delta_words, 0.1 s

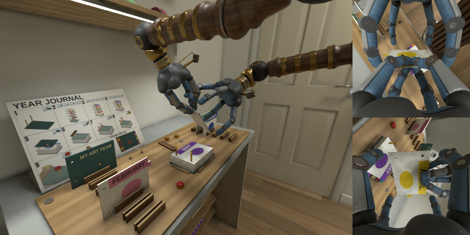R 104 169 611, -81 53 -25, -57 -60 57, 178, tips 0 -99 179, 99 0 179, 0 98 179, -99 0 179. L 54 150 597, 51 85 15, 78 -38 -50, 5, tips 0 12 178, 12 1 178, -1 -13 178, -12 -1 179. Base. Camera 1168, 0 30 95, 100 1 0

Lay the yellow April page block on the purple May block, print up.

R left 6 down 5 near 1 tipaway 1 ccw 1 close 7t500506500i496500500m500496500r504500500 L right 0 close 5t499487492i482497489m503518489r521506486 B500500500
